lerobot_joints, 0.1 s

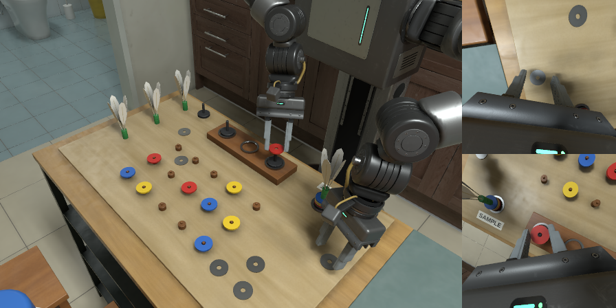R joints 110 -10 -110 105 -53 -11 -20, 457 121 93, 30 30 -91, 70 -71 0, 36. L joints 108 53 -124 102 -57 -1 -57, 560 391 50, 25 -7 -97, -26 -97 0, 50. Torso joints 616. Base. Camera 969 605 648, -47 -61 -64, -80 61 0
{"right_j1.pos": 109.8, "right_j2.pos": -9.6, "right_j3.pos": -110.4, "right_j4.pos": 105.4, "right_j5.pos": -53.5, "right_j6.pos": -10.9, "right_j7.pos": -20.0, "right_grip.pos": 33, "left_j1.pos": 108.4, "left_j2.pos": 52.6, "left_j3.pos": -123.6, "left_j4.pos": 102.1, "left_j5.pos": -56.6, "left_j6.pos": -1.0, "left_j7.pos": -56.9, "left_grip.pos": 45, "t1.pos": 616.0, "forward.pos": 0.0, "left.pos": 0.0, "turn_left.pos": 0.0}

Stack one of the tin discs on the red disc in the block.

{"right_j1.pos": 109.1, "right_j2.pos": -9.7, "right_j3.pos": -110.9, "right_j4.pos": 105.4, "right_j5.pos": -53.2, "right_j6.pos": -11.6, "right_j7.pos": -20.1, "right_grip.pos": 29, "left_j1.pos": 107.4, "left_j2.pos": 52.3, "left_j3.pos": -123.7, "left_j4.pos": 101.9, "left_j5.pos": -55.9, "left_j6.pos": -1.6, "left_j7.pos": -57.0, "left_grip.pos": 45, "t1.pos": 615.9, "forward.pos": 0.0, "left.pos": 0.0, "turn_left.pos": 0.0}
